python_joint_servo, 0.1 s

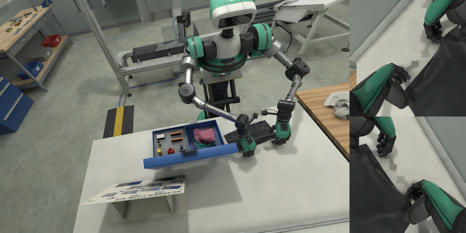R joints 79 22 -82 72 -113 66 -159, 580 -36 884, -22 -14 -97, 84 48 -26, 44, tips 15 17 125, 21 77 125, 4 77 125, -12 77 122, -28 79 109. L joints 61 38 -61 92 50 -79 39, 547 147 886, -25 2 -97, -96 11 25, 44, tips 15 -17 124, 21 -76 126, 4 -76 125, -13 -77 122, -27 -79 109. Torso joints 281. Base. Camera 974 -364 1781, -62 -4 -78, 12 98 -14
right.servo_j([1.373, 0.379, -1.436, 1.249, -1.978, 1.154, -2.772])
right.gripper.move(0.044)
right.move_thumb(0.015, 0.017, 0.125)
right.move_index(0.021, 0.077, 0.125)
right.move_middle(0.004, 0.077, 0.125)
right.move_ring(-0.012, 0.077, 0.122)
right.move_little(-0.028, 0.079, 0.109)
left.servo_j([1.065, 0.669, -1.063, 1.603, 0.871, -1.373, 0.688])
left.gripper.move(0.044)
left.move_thumb(0.015, -0.017, 0.124)
left.move_index(0.021, -0.076, 0.126)
left.move_middle(0.004, -0.076, 0.125)
left.move_ring(-0.013, -0.077, 0.122)
left.move_little(-0.027, -0.079, 0.109)
torso.move(0.281)
base.move(0.000, 0.000, 0.000)

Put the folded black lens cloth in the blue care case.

right.servo_j([1.366, 0.393, -1.437, 1.270, -2.000, 1.121, -2.757])
right.move_index(0.021, 0.076, 0.125)
right.move_little(-0.027, 0.079, 0.109)
left.servo_j([1.055, 0.682, -1.061, 1.622, 0.849, -1.347, 0.700])
left.move_little(-0.028, -0.079, 0.109)
